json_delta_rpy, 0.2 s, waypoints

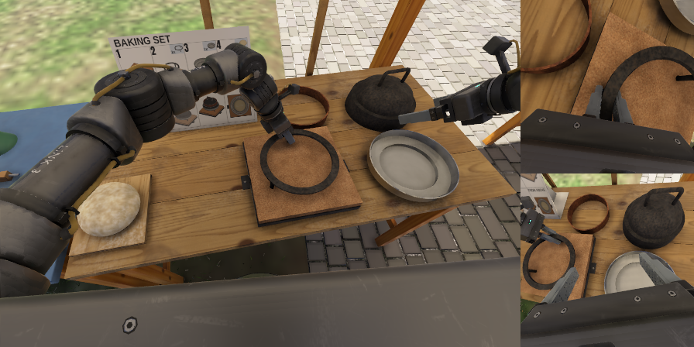R 491 -416 245, 58 27 -77, 42 -91 0, 110. L 586 -133 65, 0 -47 -88, -96 -25 13, 19. Base. Camera 120 -6 607, 53 -4 -85, -7 -100 0

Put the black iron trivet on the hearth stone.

{"right": {"position": {"x": -0.5, "y": 0.2, "z": 0.3}}, "left": {"position": {"x": -2.1, "y": -0.2, "z": 0.8}, "rotation": {"roll": -0.3, "pitch": 1.1, "yaw": 0.0}, "grip": 0.00}}
